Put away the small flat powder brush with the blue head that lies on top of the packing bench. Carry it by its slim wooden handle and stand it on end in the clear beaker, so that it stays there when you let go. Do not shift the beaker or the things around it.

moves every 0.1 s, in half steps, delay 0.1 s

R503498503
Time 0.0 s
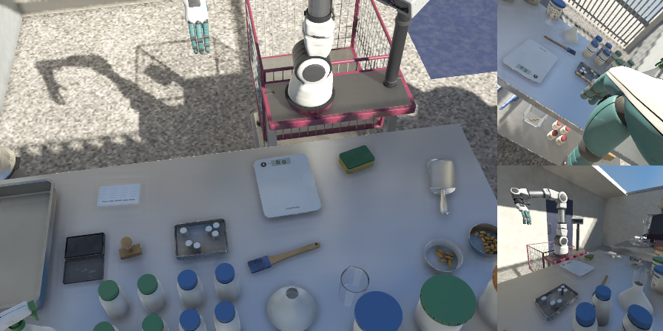C552 R451764575501600500512500401096t515488623i521606624m504606625r487607622e537701597

Rm500498500
Ri498500500m500481499r500489501
Ri496500500m500456485r500458494
Ri495500500m502446462r502437467
Rm502461457r503451448
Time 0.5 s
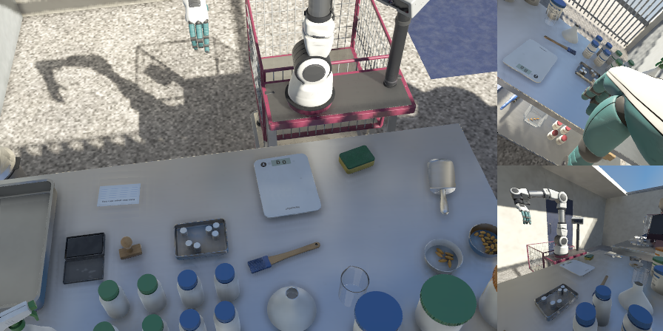C552 R451764575501600500512500401085t515488623i518605624m504570616r487575619e538701597

Ri498500500m502484471r502480459
Rr501497481
Rm500499494r500499493
Rt500501500i500499500m500500495r500500495
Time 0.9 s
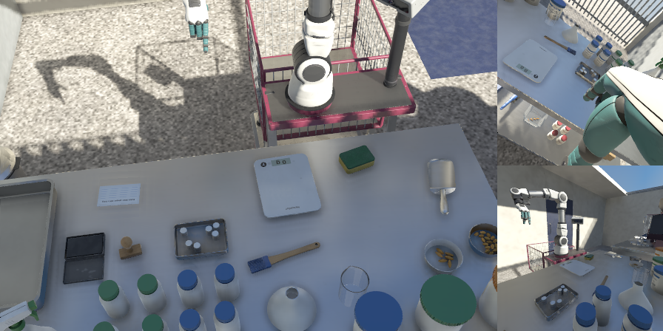C552 R451764575501600500512500401072t515488623i515605624m506544579r490540571e538701597

R505496495t500512501i500489501
R509496486t500515501i500487501
R518500465t500513498i500485494
R530504444500498500500t500511492i500486486
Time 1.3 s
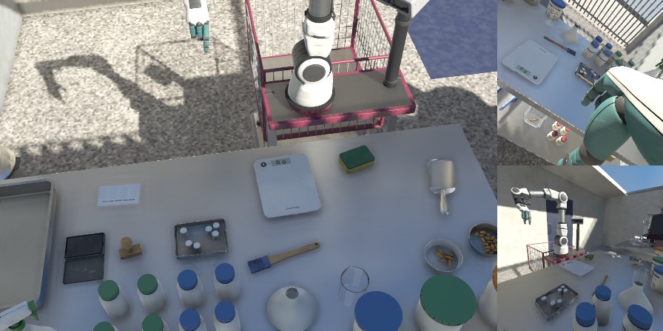C552 R452763573500600500512500401052t515501624i515593625m506544574r490540567e538701597

R540506425t501512484i501488484
R545506411498498500500t501510485i501490489
R549508404498496500500t500511490i501490496
R549510404t501511496i501491499
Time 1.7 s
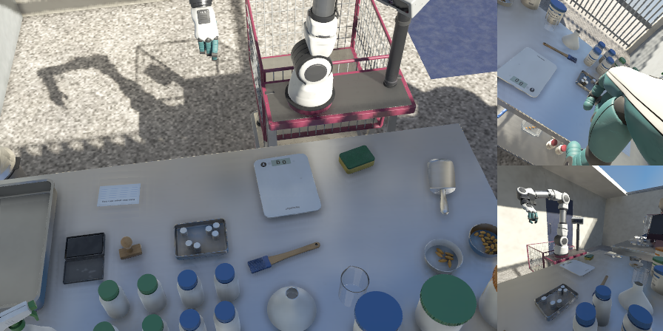C552 R460765555501600500514500401029t517515608i516575608m506544574r490540567e544701598

R549512402498496500500t500506499i500495500e518502496
R551516402i500498500
R549516404498496500500i500499500
R549516404
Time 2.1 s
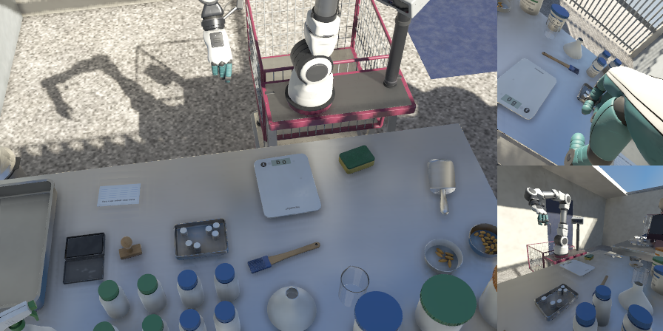C552 R469769534500600500516500401018t516523606i517569608m506544574r490540567e548702597

R547520404498496500500i500498500r500500499
R548522406498496500500t501504499i501495498m500500498r500501498
R548524406498496500500t500502500i500498500m500500499r500500499
R548524406498496500500t501504499i501497499m500500498r500500499
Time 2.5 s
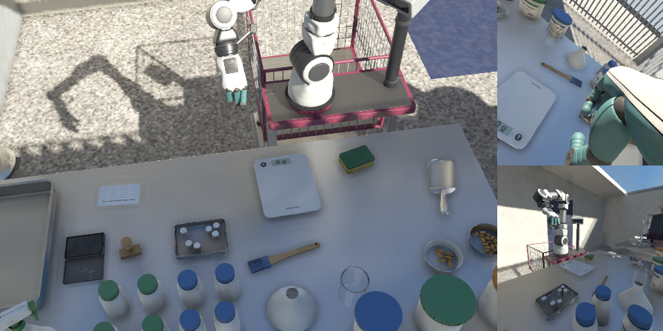C552 R479774513500600500519500402014t517525606i518565607m506544573r490540565e545701596

R547528404498496500500t500500501i499503501m500500501r500500501
R546528407498496500500
R548532406498496500500m500500502
R546534409498496500500i500501500
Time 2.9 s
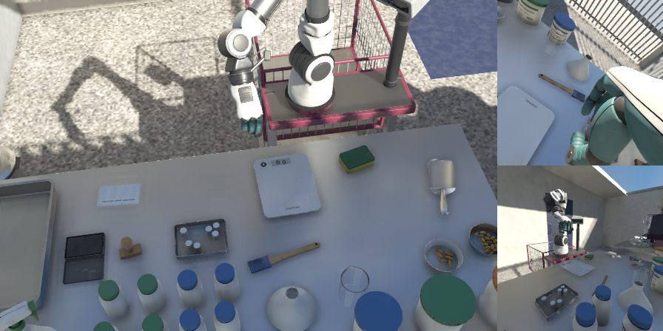C552 R489781493500600500522500403015t517526607i517568608m506543574r490540566e536701592

R544538409498494500500
R543542412
R543546412498496500500e428516441
R543548414498494500500
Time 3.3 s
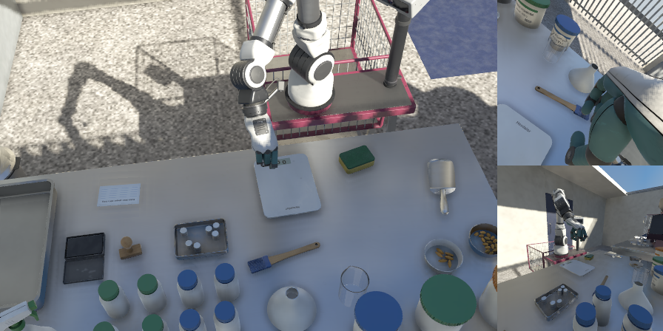C552 R498790473500600500526500403015t517526607i517568608m506543574r490540566e523702582

R540550417498494500500
R542558418
R539564421498496500500
R538568425498494500500
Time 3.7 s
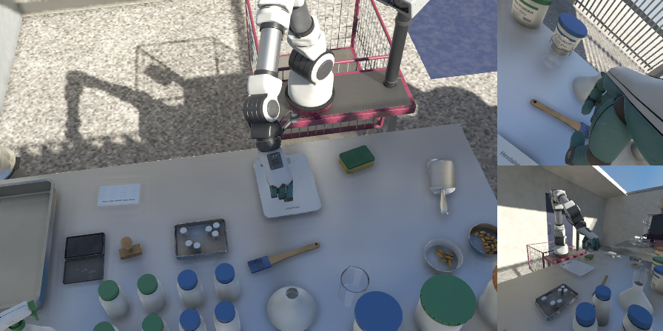C552 R506802455500600500529500404015t517526607i517568608m506543574r490540566e511707567

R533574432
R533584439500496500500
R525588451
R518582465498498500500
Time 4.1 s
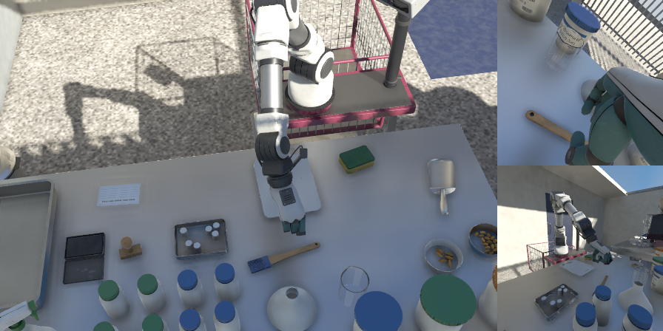C552 R513819440500600501533501406015t517526607i517568608m506543574r490540566e504716549

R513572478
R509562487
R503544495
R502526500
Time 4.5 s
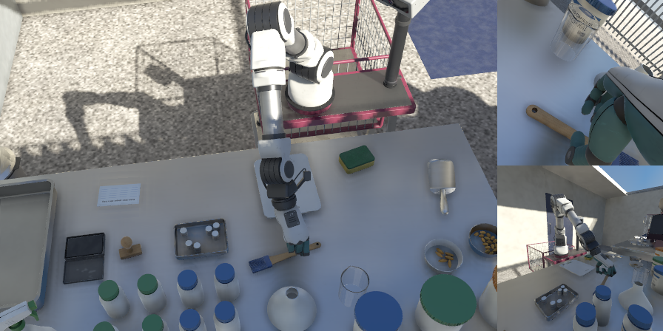C552 R515835436500600500533500406015t517526607i517568608m506543574r490540566e500725538

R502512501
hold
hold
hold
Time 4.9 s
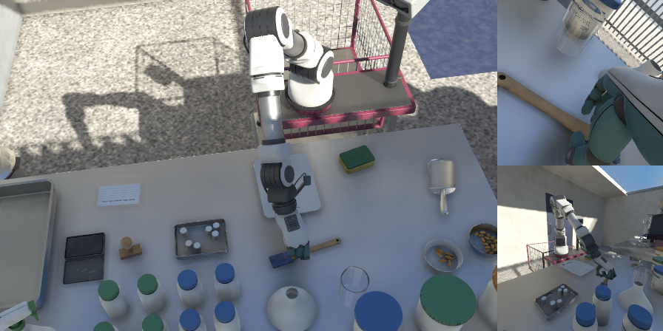C552 R515838435500600500533500406015t517526607i517568608m506543574r490540566e498727536

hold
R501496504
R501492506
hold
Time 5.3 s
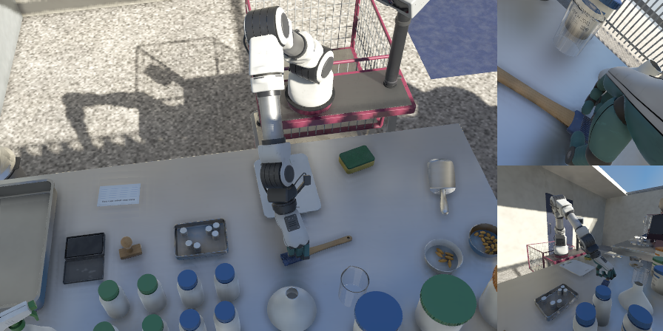C552 R515837435500600500533500406015t517526607i517568608m506543574r490540566e498727536

hold
hold
R513492503
R529486508
R552482512
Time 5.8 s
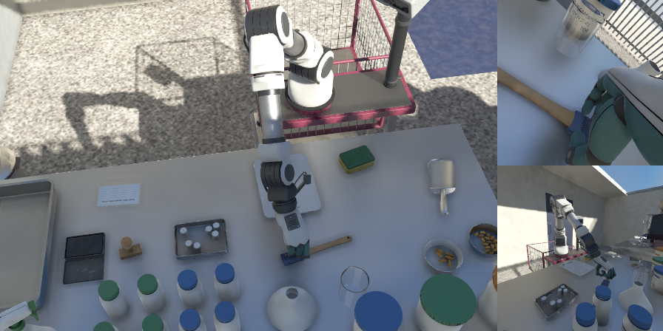C552 R516837436500600500533500406015t517526607i517568608m506543574r490540566e499726536

R572484516
R582496517
R578508518500502500500
R561510514
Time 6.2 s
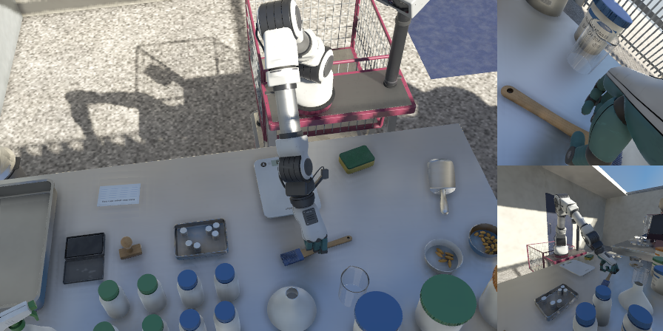C552 R529835438500600500533500406015t517526607i517568608m506543574r490540566e508722537

R537508510
R518504506
R507500504
hold
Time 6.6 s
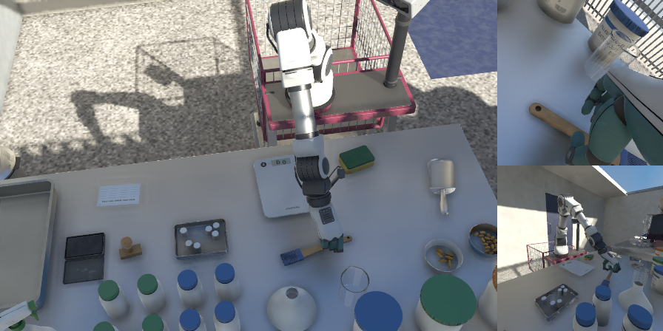C552 R538837440500600500533500405015t517526607i517568608m506543574r490540566e513722536

hold
R500498502
R502502501
R503506503
R503508503
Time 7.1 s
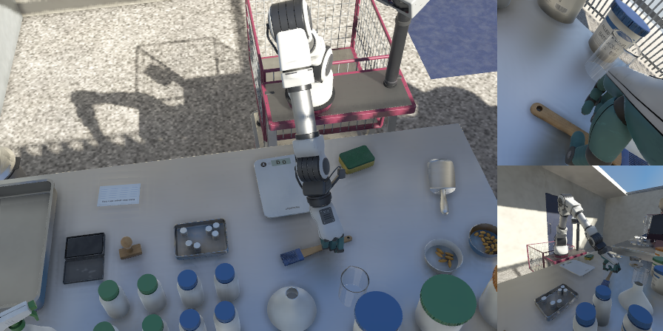C552 R538838440500600500533500405015t517526607i517568608m506543574r490540566e513722535

R501506504500500502500
R502506501
R502506501
R502508501
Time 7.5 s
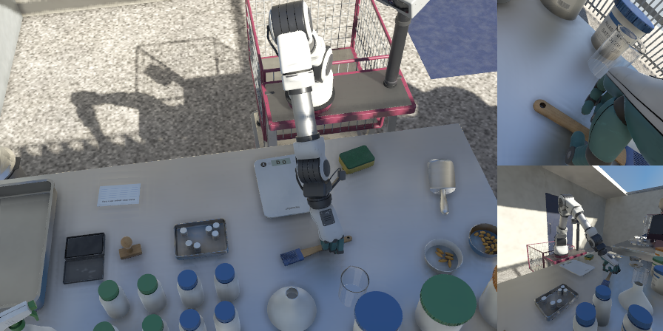C552 R539840440499600500533501405015t517526607i517568608m506543574r490540566e514723534

R503508503
R503508503
R500508502
R500508502
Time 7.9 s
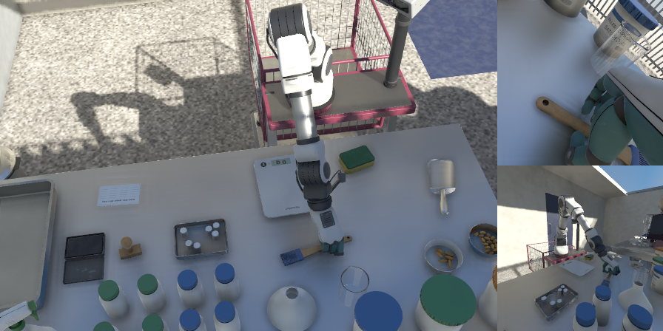C552 R539842440499600500533501405015t517526607i517568608m506543574r490540566e513724533

R502508501
R502508501
R500496502
hold
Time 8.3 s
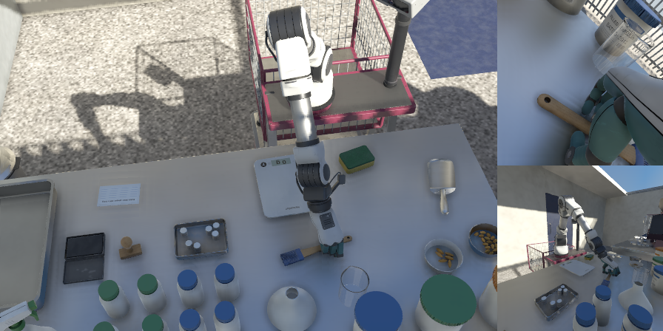C552 R539844440500600500532500405015t517526606i517568607m506543574r490540566e512725532

Ri500500501
hold
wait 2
R503498503t501505500i500495501
hold
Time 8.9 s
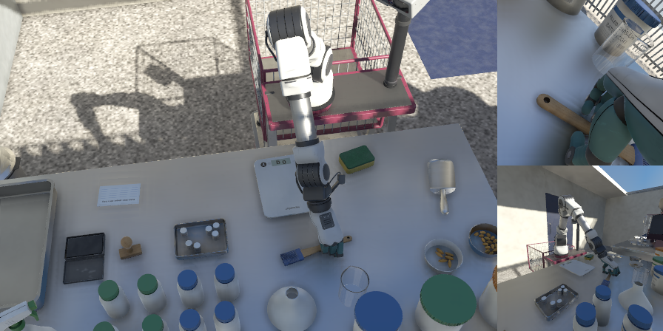C552 R538844440500600500533500405015t517526607i517568608m506543574r490540566e512725532

Ri501495500
Rt500502500i501495500
Ri501495500
Rt500502499i500495500
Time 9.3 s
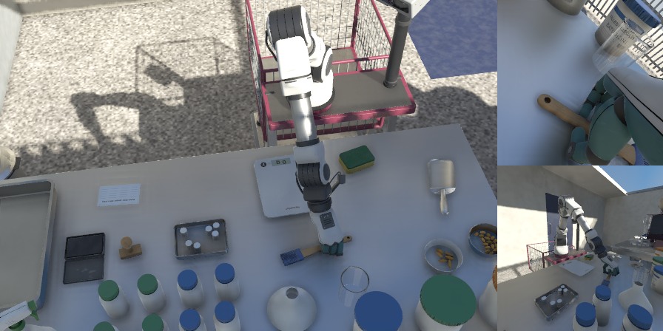C552 R539844440500600500533500405006t518531607i518561608m506543574r490540566e513725532

Rt500500499i500499499
Rt500503498i500497498m500500498r500500498
R500498502t501507497i501494497m500500497r500500497
Rt501507497i501493497m500500497r500500497
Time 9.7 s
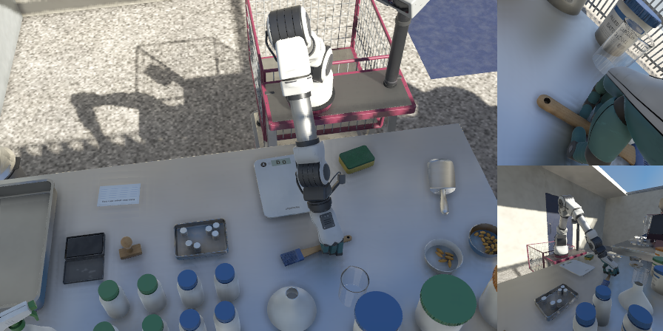C552 R539844440500600500533500405005t518532606i518560607m506544573r490540565e513725532

R500496502t501508497i502491497m500500497r500500497
R500490502m500500497r500500497
R502482501m500500497r500500497
R502472501i501492495m500500497r500501497
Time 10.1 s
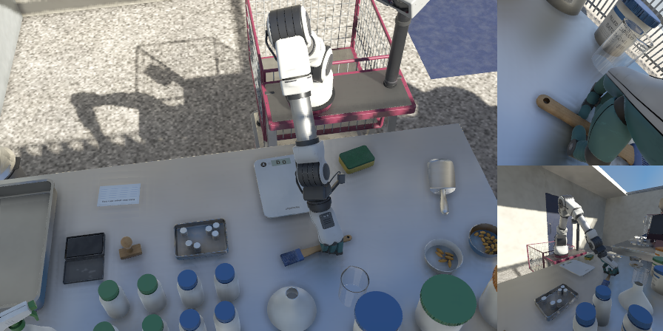C552 R538843440500600500533501405004t518533606i519559608m506544569r490540561e513724532

R502464501
R503456503m500500497r500501497
R503452503
R500456502m500500497r500501498
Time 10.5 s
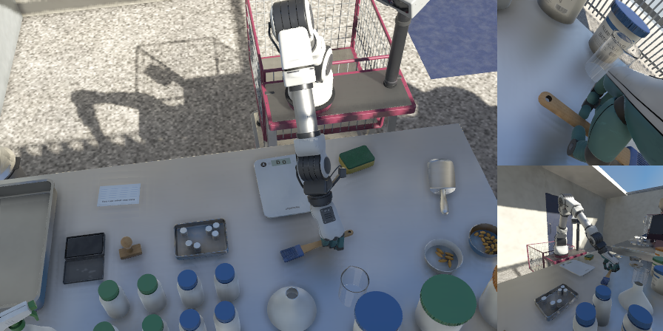C552 R539835440500600500533500405004t518533607i519559608m506544566r490542557e515721536

R500464502
R500478502
Rm500501499r500501500
hold
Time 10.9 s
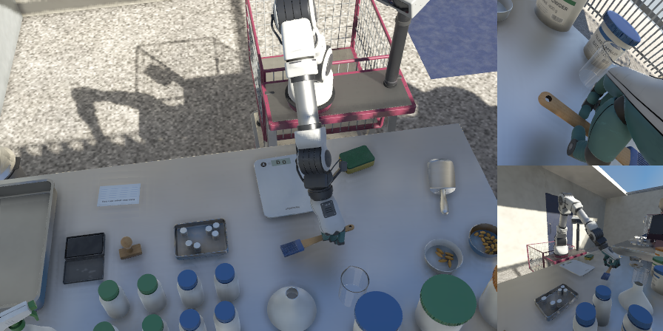C552 R538830440500600500533500405004t518532607i519559608m506544563r490543556e517718540

hold
hold
R504486499499502496500
R507472496500504492500
R510450489500506484500
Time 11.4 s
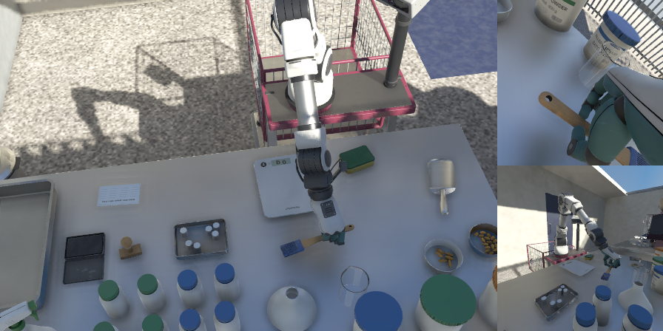C552 R539829440501600500532500405004t518532607i519559608m506545563r490543556e516718540

R514432482501508477500
R516420474501512469500
R525414467502514465500
R526416463502514465500
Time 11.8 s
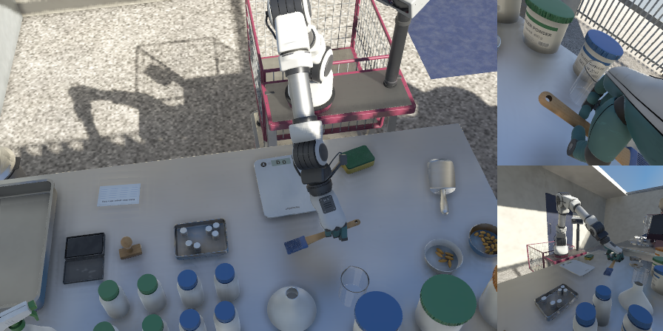C552 R542817436516599500526496403004t518532607i519559608m506545563r490543556e512717543

R530420460500514465500
R529426458499514463500
R529432456501514463500
R531440456501516463500
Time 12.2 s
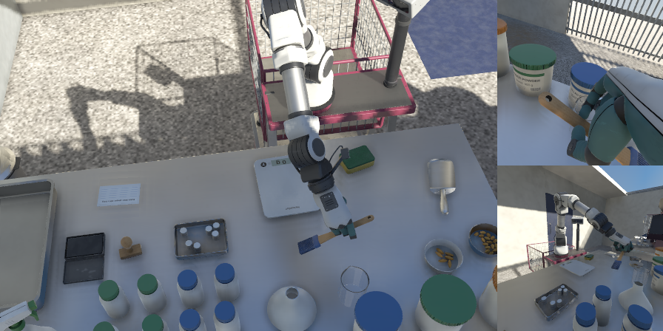C552 R548800427541591498514492401004t518532607i519559608m506545563r490543556e509719542

R531446456501516463500
R525454457500514465500
R524460455500514465500
R521464458499514463500
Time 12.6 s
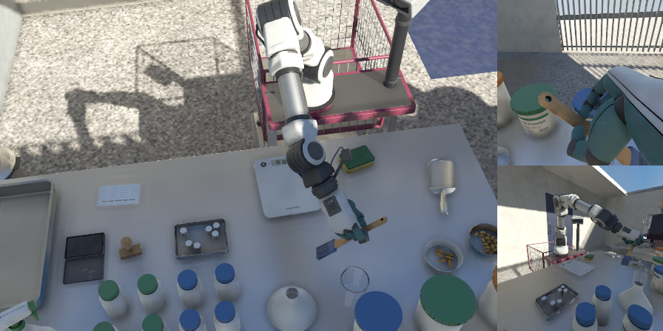C552 R555789417564577494501491400004t518532607i519559608m506545563r490543556e506723538

R519470460499514463500
R514478462502516465500
R512484462502516465500
R507490468500514465500
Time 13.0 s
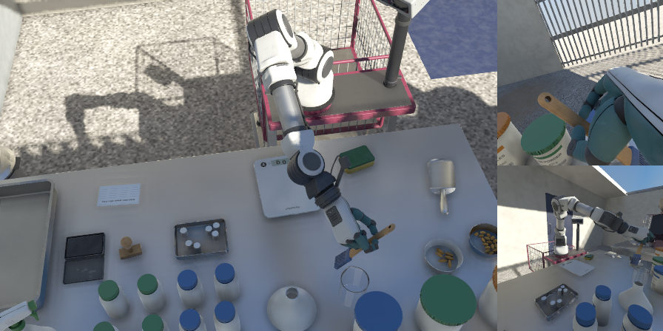C552 R559782407580558486488493401004t518532607i519559608m506545563r490543556e500729532

R501496471500514465500
R497498478501512469500
R497500486501508477500
R496500493501506485500
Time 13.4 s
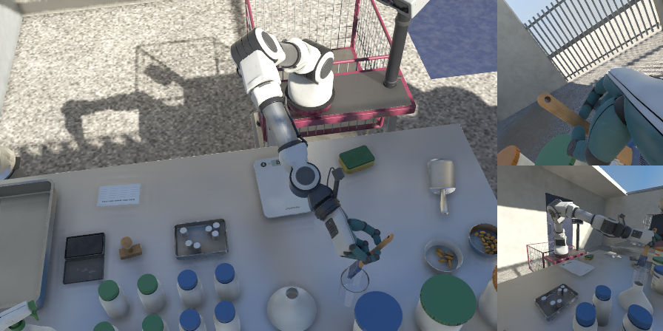C552 R559781400590537478477498403004t518532607i519559608m506545563r490543556e489740527

R497498497500504490500
hold
hold
hold
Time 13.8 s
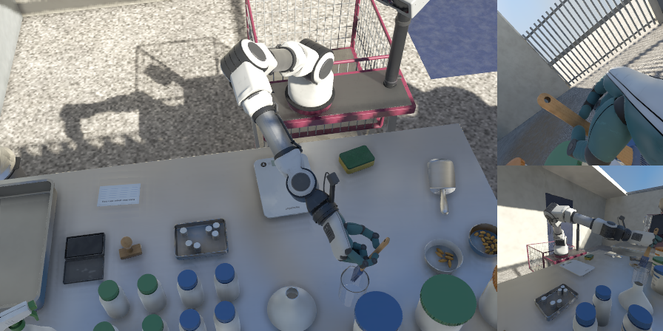C552 R558781399592529475474501403004t518532607i519559608m506545563r490543556e483746525

R503498503
hold
R505502503
R507510503
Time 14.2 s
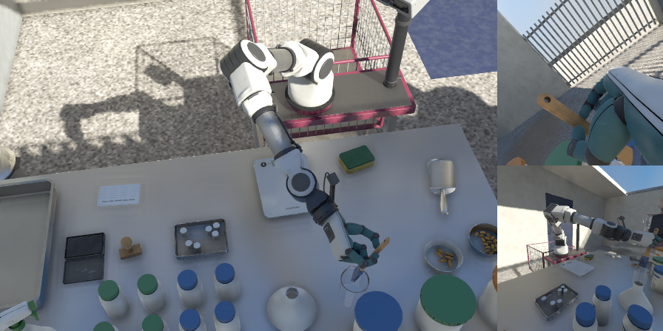C552 R559781399592529475474501403004t518532607i519559608m506545563r490543556e483747525

R505522503
R502532501
R500538502501500498500
R500542502
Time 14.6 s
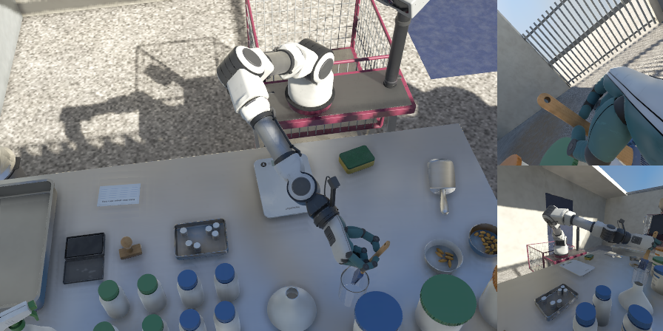C552 R559786399592529476474501403004t518532607i519559608m506545563r490543556e479752523

R500542502500500498500
R500540502
R500540502
R503538503
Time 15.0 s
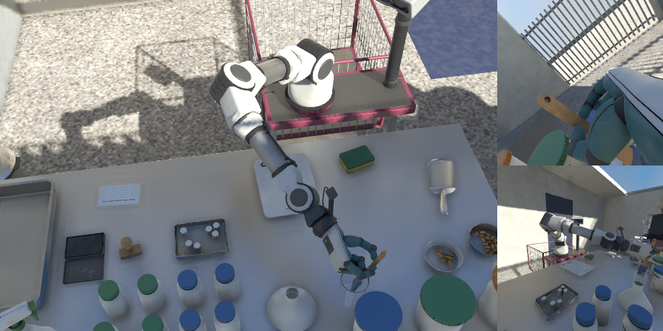C552 R559795398593528475474501403004t518532607i519559608m506545563r490543556e473763520

R503534503
R503530503
R503522503
R500516502
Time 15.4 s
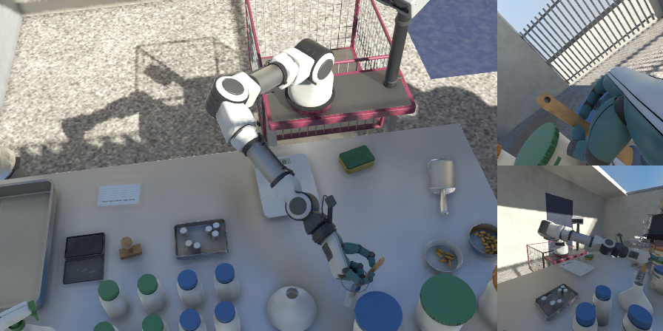C552 R559803399593528475474501403004t518532607i519559608m506545563r490543556e469774518

R500510502
R502506501
R503500503
hold
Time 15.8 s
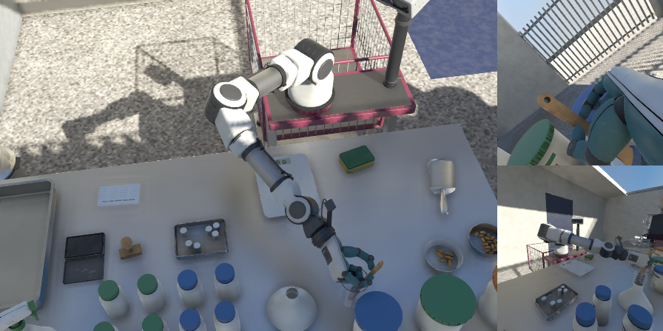C552 R559806399593528475474501403004t518532607i519559608m506545563r490543556e468777518

hold
hold
Rt500504498i501495498
Rt499500500i500499500
Rt500498500i500502500
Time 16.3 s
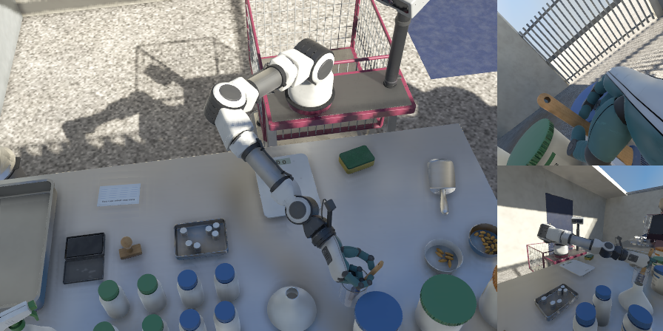C552 R559807399593528475474501403004t518532607i519559608m506545563r490543556e468778518

Rt500496500i499504499
Rt500496501
Rt500498500i499504500m500500501
Rt500500499m500499505r500498504
